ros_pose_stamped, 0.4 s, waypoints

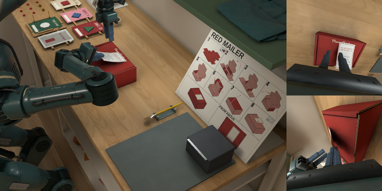R 477 -24 124, 83 31 -45, -48 1 -88, 0. L 558 44 153, -3 -15 -99, -3 -99 15, 26. Base. Camera 16 -1075 965, 39 61 -68, 84 -54 0
right_pose: {position: {x: 0.4767, y: -0.0240, z: 0.1243}, orientation: {x: -0.654, y: 0.547, z: -0.257, w: 0.455}}
right_gripper: {position: 0.0002}
left_pose: {position: {x: 0.5578, y: 0.0437, z: 0.1528}, orientation: {x: 0.997, y: -0.019, z: -0.014, w: 0.076}}
left_gripper: {position: 0.0260}
base: {forward: 0.0000, left: 0.0000, turn_left: 0.000}

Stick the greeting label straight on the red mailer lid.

right_pose: {position: {x: 0.4727, y: -0.0240, z: 0.1019}, orientation: {x: -0.666, y: 0.569, z: -0.224, w: 0.427}}
right_gripper: {position: 0.0000}
left_pose: {position: {x: 0.5656, y: -0.0054, z: 0.1321}, orientation: {x: 0.999, y: -0.017, z: -0.024, w: 0.029}}
